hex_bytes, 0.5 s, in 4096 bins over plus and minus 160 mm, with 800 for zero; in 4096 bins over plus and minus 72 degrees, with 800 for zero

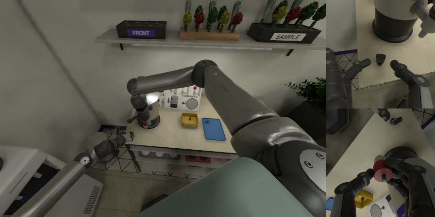R -115 609 447, 1 99 16, -69 -11 71, 33, tips 0 -21 144, 23 17 145, 0 29 148, -23 17 145. L -238 694 406, 27 61 75, 94 -1 -33, 39, tips 0 29 145, 23 -96 135, 0 -28 146, -23 -103 129. Base. Head -25 47. Camera 779, 0 73 68, 100 0 0

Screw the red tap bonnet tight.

7FE80F7EA8057FE7B2B9180077682E8008168038008AE82780081D805800800800800800800B08800800800800800800800800800800800800800800800800800
